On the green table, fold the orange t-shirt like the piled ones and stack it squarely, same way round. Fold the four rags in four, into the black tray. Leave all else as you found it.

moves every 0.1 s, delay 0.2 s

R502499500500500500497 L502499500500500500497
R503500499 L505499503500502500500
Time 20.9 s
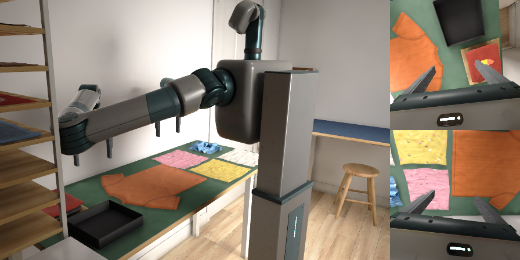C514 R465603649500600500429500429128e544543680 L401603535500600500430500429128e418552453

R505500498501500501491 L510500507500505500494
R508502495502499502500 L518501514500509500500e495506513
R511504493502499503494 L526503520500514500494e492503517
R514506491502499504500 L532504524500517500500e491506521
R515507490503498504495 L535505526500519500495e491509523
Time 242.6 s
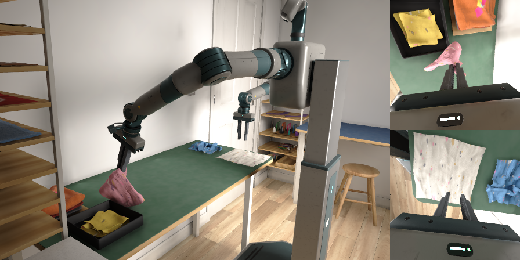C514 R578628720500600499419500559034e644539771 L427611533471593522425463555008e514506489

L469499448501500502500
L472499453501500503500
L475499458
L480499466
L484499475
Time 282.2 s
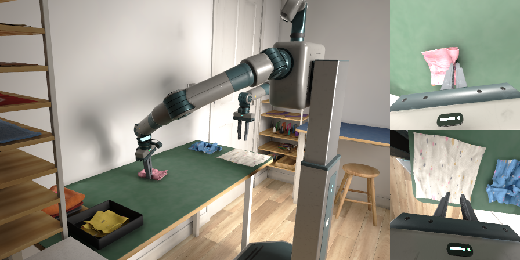C514 R578628720500600499419500559034e644539771 L445650612507598520467521408005e486544539

L495461490506499498500
L495460488506497498500
L495459484505495499500
L495460481504494499500e505477476
L496461478504493499500
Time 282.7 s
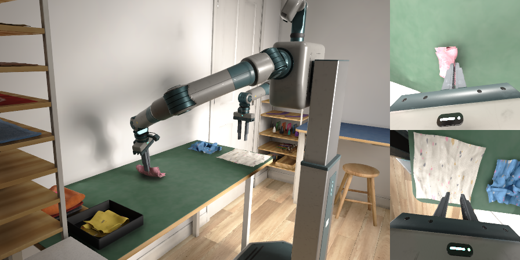C514 R578628720500600499419500559034e644539771 L443638609509596526469528409004e487539533

L496463476504493499500
L497466473504493499500
L496469472504492499500
L495472470503490499500
L494475468502488499500
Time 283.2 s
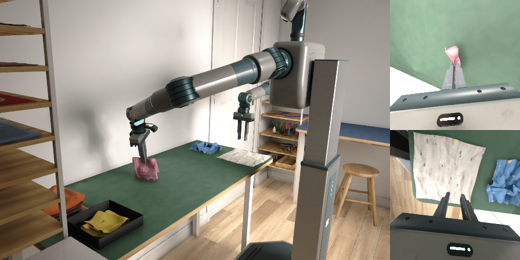C514 R578628720500600499419500559034e644539771 L440624600507595532478532408004e490530522

L494477466502487499500
L493478464502486500500
L493480462502485500500
L493481460501485500500
L493483459501485500500
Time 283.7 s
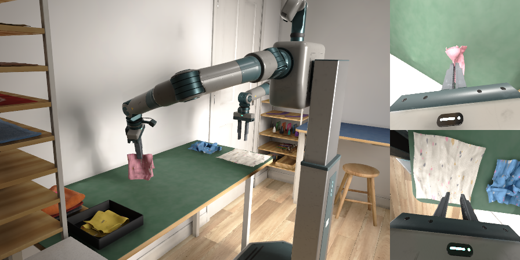C514 R578628720500600499419500559034e644539771 L437615587503593535493535407004e495523511

L492485459501485500500
L492488458501485500500
L492491458501484500500
L491494459501484501500
L491495459501483501500
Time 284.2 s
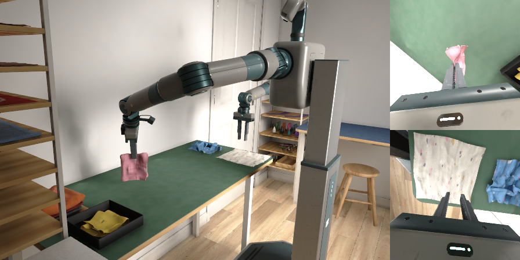C514 R578628720500600499419500559034e644539771 L434610572496593537512537408004e501516502

L490496459501483501500
L490496459501482501500
L490497458501482501500
L490497458501482501500
L489497458501483501500
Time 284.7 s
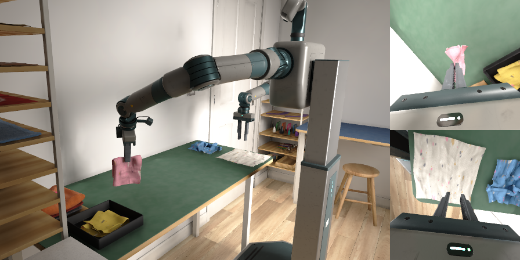C514 R578628720500600499419500559034e644539771 L429609556487592536532538413004e506511496

L489497458501483500500
L489498457501483500500
L489498458500482500500
L490498461500484501500
L491498465500485501500
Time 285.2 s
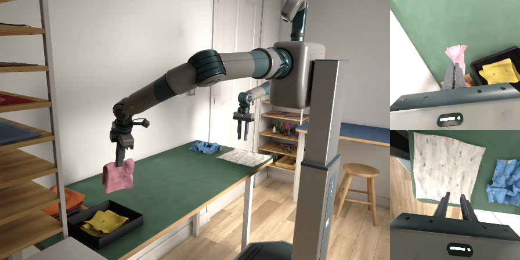C514 R578628720500600499419500559034e644539771 L424608540479592533550540423004e510507493

L493498471500489501500
L494498478500491501500
L497498487
hold
hold
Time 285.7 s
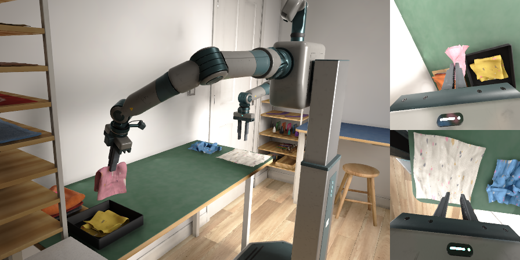C514 R578628720500600499419500559034e644539771 L420608528473591530562540433004e512505491

hold
hold
L499498495501498500500
L495499489501497500500
L491499481501495501500
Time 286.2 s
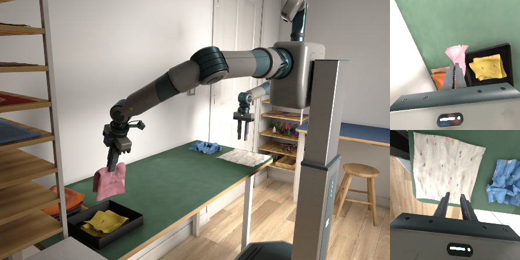C514 R578628720500600499419500559034e644539771 L420608527472591529563540434004e512505491

L488500477501494501500
L486501474501493501500
L485502474501492501500
L486504475501492502500
L487504477500492502500
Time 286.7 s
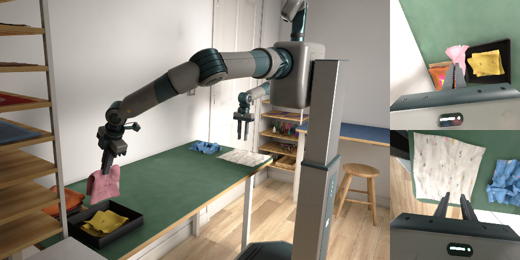C514 R578628720500600499419500559034e644539771 L415608520469591529567542439004e511507492

L488506480500493502500
L488508483500493501500
L489514486
L490520488
L494522491
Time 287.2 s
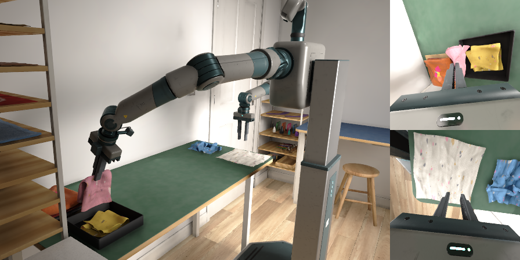C514 R578628720500600499419500559034e644539771 L410611512465590526572543446004e509510494

L499521492500499501500
L508516491
L516512488
L523509485501500501500
L526508483501500501500
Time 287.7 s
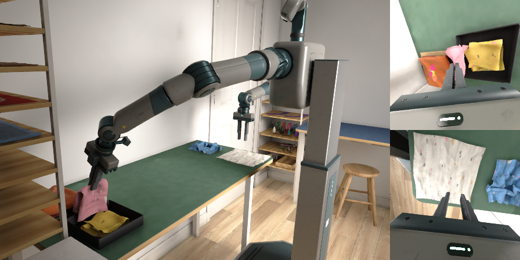C514 R578628720500600499419500559034e644539771 L408619508464590526573544447004e506516497

L526509483
L524510484501500501500
L522512485
L521514486501500501500
L519515488
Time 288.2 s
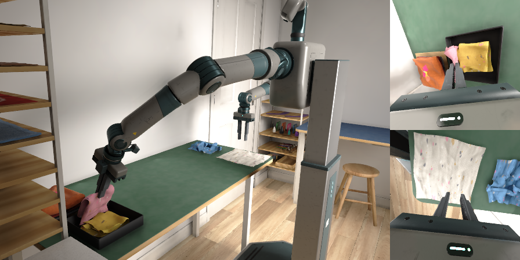C514 R578628720500600499419500559034e644539771 L417623502463589527572545447004e509513494

L518516488
L515513491
L511510494
L508506497500500501500
L506504498e501505500
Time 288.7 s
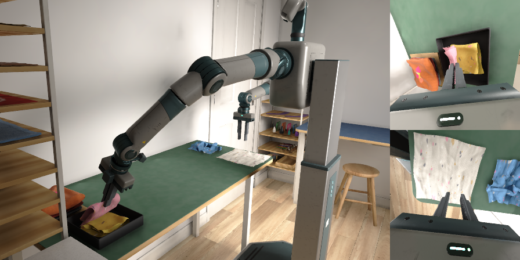C514 R578628720500600499419500559034e644539771 L423629497463589528571546448004e511513493

Re498500500 L505503498e504507498
L505503497e506508497
L506504497
L506503496501500501500
L506504496
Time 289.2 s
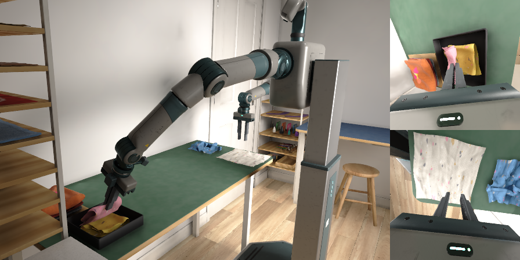C514 R578628720500600499419500559034e644539771 L424632496462588528571547447004e511514492

L507506495
L510511494501500501500
L513514492501500502500
L514516492501499502500
L512513492501499502500
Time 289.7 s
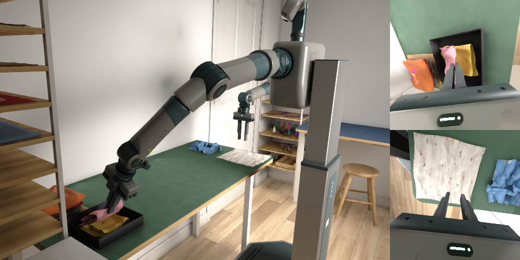C514 R578628720500600499419500559034e644539771 L426635495462588529571548448004e513517492

L510510494
L507506496e507512497
Le505508498
L503501499
hold
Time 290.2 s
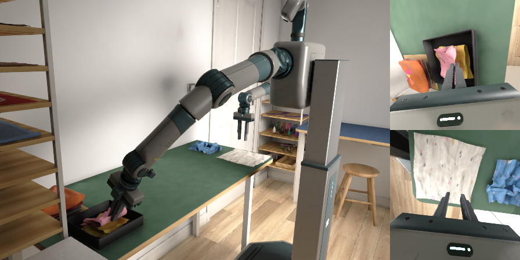C514 R578628720500600499419500559034e644539771 L430640492460587529570550449004e517523490

hold
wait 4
L502497501
hold
hold
hold
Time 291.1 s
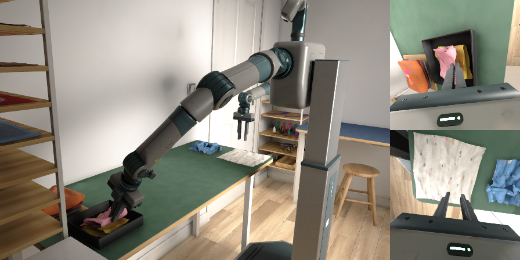C514 R578628720500600499419500559034e644539771 L430640492460587529570550449004e518524489

hold
L503498500498500498510
L504498499497500495512
L504498499495500493500
L505499498494500492508
L505499498494500491500
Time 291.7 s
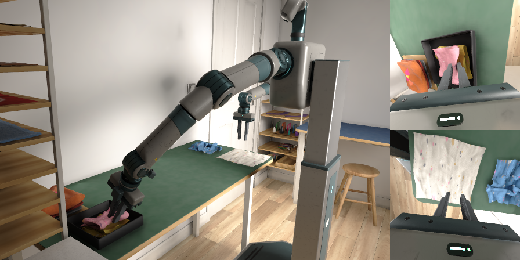C514 R578628720500600499419500559034e644539771 L430640492461588528571548448016e517523489

L506499497494500491500
L506497497494500491500
L507495495493500491500
L510488493493500492500
L513481492494500492500
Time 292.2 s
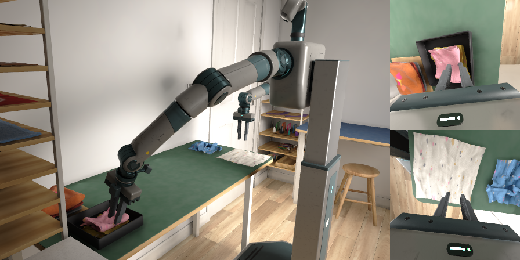C514 R578628720500600499419500559034e644539771 L432640491472594521575535445024e514522491

L513472493496502495500
L512467497498504497503
L509462503499507499500
L508460507500509499504
L508462512500511499500
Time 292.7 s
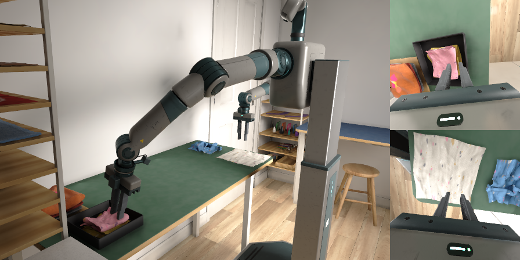C514 R578628720500600499419500559034e644539771 L435634489480597515577525442026e512512492

L509467514500512499500
L509472517499512499500e499471503
L510477519498513499500
L509480522498513499500
L510482524497513499500
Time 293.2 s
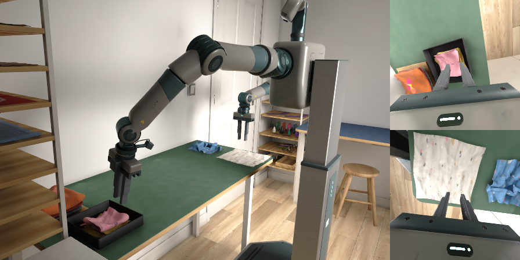C514 R578628720500600499419500559034e644539771 L438621492483597516569523431030e509496494

L510484527497513499500
L511485530497513499500
L511486533497513499500
L512488536497513499500
L512489539497513499500
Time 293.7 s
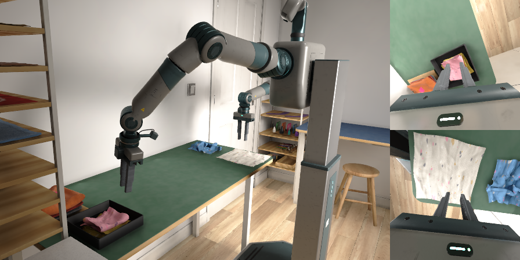C514 R578628720500600499419500559034e644539771 L441614502487598515556520420030e509487496

L513491542497513499500
L512493541497512499500e487482518
L511495538498511499500e487485518
L509496531498509499500e488489516
L507497525499507500500e490493513
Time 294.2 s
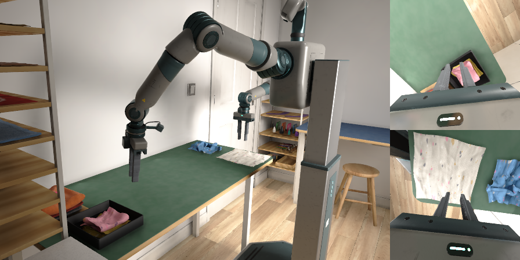C514 R578628720500600499419500559034e644539771 L445611516490599512542515411030e506478501

L505498516
hold
hold
hold
hold
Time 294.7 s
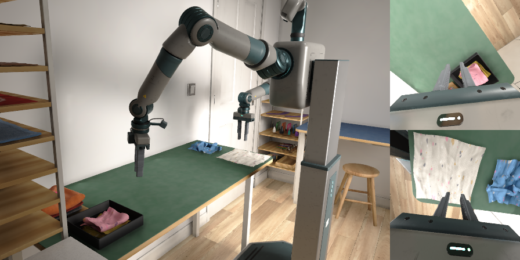C514 R578628720500600499419500559034e644539771 L448610525492599511534513407030e503475506

hold
L503499501
L507502502501501499500
L512506504501501498500
L519510507502502497500
L526515511504504496500e505516489
L533519516505505495500e507520486
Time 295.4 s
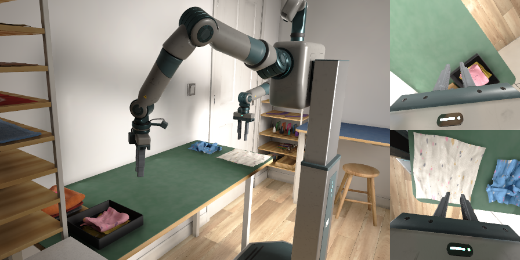C514 R578628720500600499419500559034e644539771 L449611526493599512534514407030e503475505

L540523522507506494500e509525483
L547526528508507493500e509528483
L553528535509509493500e510533482
L559529543511511492500e510539482
L564530552512512492500e510544483
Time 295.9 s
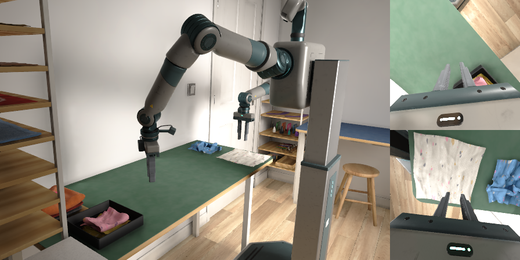C514 R578628720500600499419500559034e644539771 L461619532500598519529518406030e505482500

L569528561514514491500e511550484
L573526569516516492500e511555487
L577521578518518492500
L580515586520520493500
L582508593522522494500
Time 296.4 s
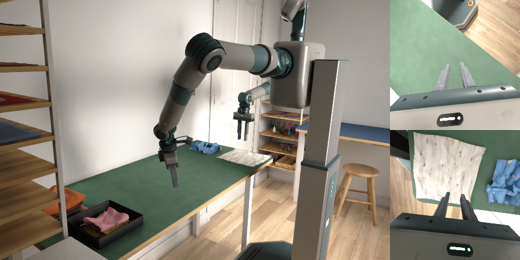C514 R578628720500600499419500559034e644539771 L485630551515593532516530406030e509498494

L584502597523524495500e507569503
L584496596523525495500e504572511
L582492592522526496500e500571519
L580491584519528496500e496571527
L576493575516530497500e493570534
